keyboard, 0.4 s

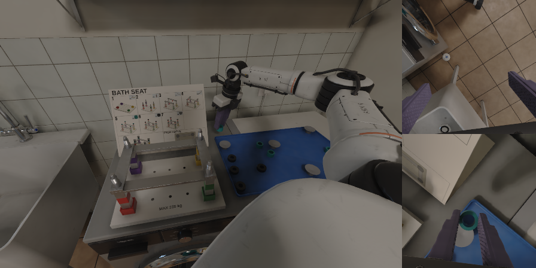R 88 408 611, -14 98 16, 75 0 66, 30. L -404 235 -28, 0 100 0, -27 0 -96, 128. Base. Head -46 37. Camera 521, 0 60 80, 100 0 0

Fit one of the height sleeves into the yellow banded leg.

R> a33 r70 s51 e8 x29
